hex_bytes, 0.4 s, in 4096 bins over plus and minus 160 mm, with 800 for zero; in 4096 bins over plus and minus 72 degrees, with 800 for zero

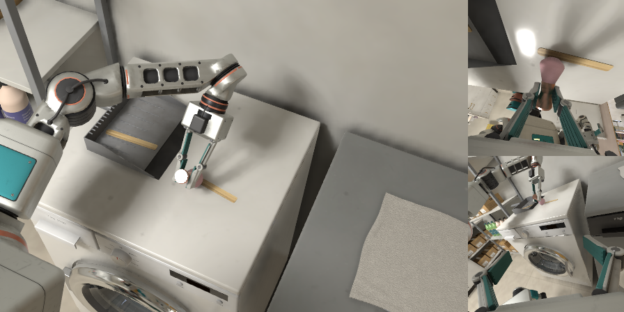R -29 1036 243, -12 31 94, 97 24 4, 144. L -83 1042 732, -34 76 -56, 85 0 -52, 27. Camera 1952, 3 79 61, 100 -3 0

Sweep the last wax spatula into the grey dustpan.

8008017FE8008008000007FE7FE7F8800800800FFF
